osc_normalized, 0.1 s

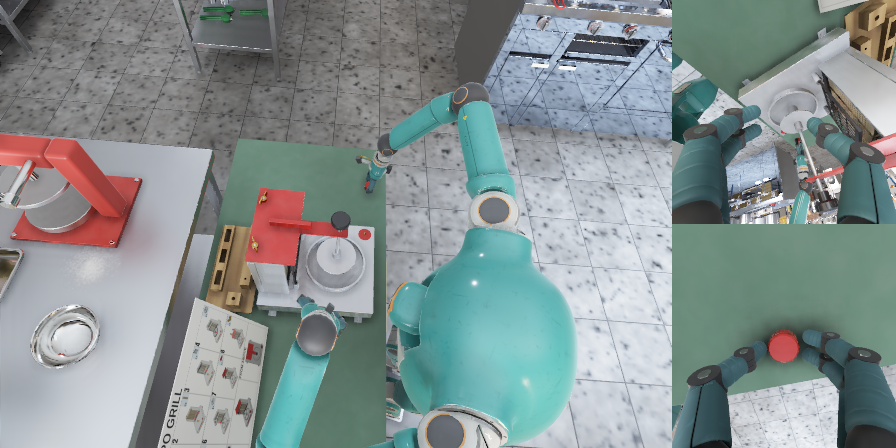R 365 -528 24, 12 2 -99, 10 -100 -1, 39, tips 0 -28 144, 12 28 146, -12 28 146. L 342 54 284, 10 -42 -90, 94 -25 22, 50, tips 0 34 146, 12 -33 147, -12 -33 147. Base. Camera 273 290 1174, 12 -47 -88, -94 -34 5

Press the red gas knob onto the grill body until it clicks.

[0.002, 0.000, -0.004, 0.000, 0.000, 0.000, 0.27, 0.000, 0.000, 0.000, 0.000, 0.000, 0.000, 0.000, 0.000, 0.000, 0.000, 0.000, 0.000, 0.000, 0.000, 0.000, 0.20, 0.000, 0.000, 0.000, 0.000, 0.000, 0.000, 0.000, 0.000, 0.000, 0.000, 0.000, 0.000]
